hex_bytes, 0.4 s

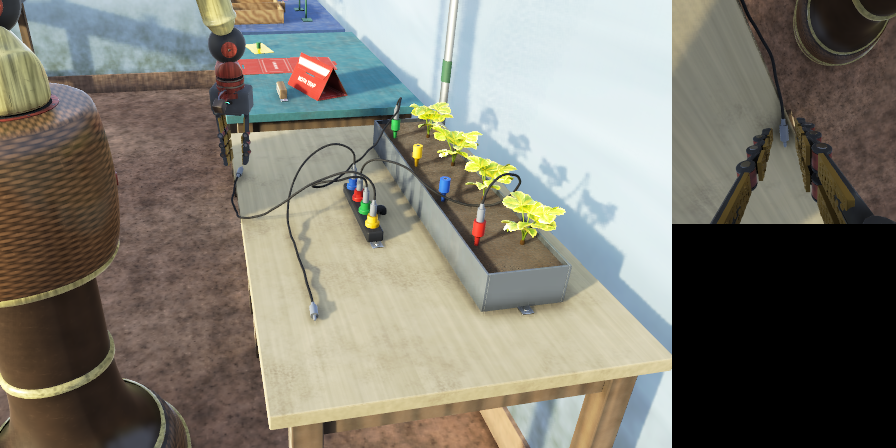R -236 608 1385, 0 100 8, -99 -1 14, 30. Base. Camera 670, 1 50 87, 100 -2 0

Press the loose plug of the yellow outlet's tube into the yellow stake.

7FD80E8D77FF81C7C5C50800800800
